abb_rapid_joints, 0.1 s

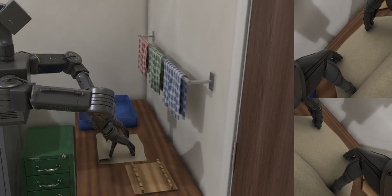R joints 89 19 -126 105 35 -61 110, 495 -33 12, 0 0 -100, 100 6 0, 81, tips 13 -11 103, 18 89 104, 3 89 105, -10 90 102, -23 88 85. L joints 84 40 -120 109 29 -51 89, 506 127 12, 0 0 -100, -98 19 0, 81, tips 13 10 103, 18 -89 104, 3 -89 105, -11 -90 102, -24 -88 86. Torso joints 701. Base. Camera 205 -1436 781, 26 91 -33, 96 -27 2
T_ROB_R: MoveAbsJ [89.2,18.9,-126.0,104.8,35.1,-60.9,110.2], vmax, fine, tool0;
T_ROB_R: g_MoveTo 80.6;
T_ROB_R: Set_thumb [12.7,-10.6,103.2];
T_ROB_R: Set_index [17.7,89.1,103.9];
T_ROB_R: Set_middle [3.4,89.3,105.0];
T_ROB_R: Set_ring [-10.3,90.3,102.3];
T_ROB_R: Set_little [-23.3,88.3,85.4];
T_ROB_L: MoveAbsJ [84.0,40.3,-119.6,108.9,29.1,-51.2,89.1], vmax, fine, tool0;
T_ROB_L: g_MoveTo 80.6;
T_ROB_L: Set_thumb [13.2,10.2,103.2];
T_ROB_L: Set_index [18.0,-89.3,103.8];
T_ROB_L: Set_middle [3.3,-89.4,105.1];
T_ROB_L: Set_ring [-10.9,-89.8,102.3];
T_ROB_L: Set_little [-23.6,-87.8,85.8];
Set_torso [701.3];
Set_base [0.0,0.0,0.0];

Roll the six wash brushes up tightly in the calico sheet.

T_ROB_R: MoveAbsJ [89.2,19.0,-125.9,104.4,35.0,-60.6,110.0], vmax, fine, tool0;
T_ROB_R: Set_thumb [12.8,-10.9,103.3];
T_ROB_R: Set_index [17.8,89.9,103.6];
T_ROB_R: Set_middle [3.3,85.0,106.0];
T_ROB_R: Set_ring [-10.3,90.2,102.4];
T_ROB_R: Set_little [-23.2,88.3,85.5];
T_ROB_L: MoveAbsJ [83.9,40.0,-119.6,108.2,29.5,-50.5,88.6], vmax, fine, tool0;
T_ROB_L: Set_thumb [13.5,9.8,103.1];
T_ROB_L: Set_index [17.5,-90.2,103.6];
T_ROB_L: Set_middle [4.2,-83.5,106.9];
T_ROB_L: Set_ring [-10.8,-89.8,102.4];
T_ROB_L: Set_little [-23.5,-88.1,85.6];
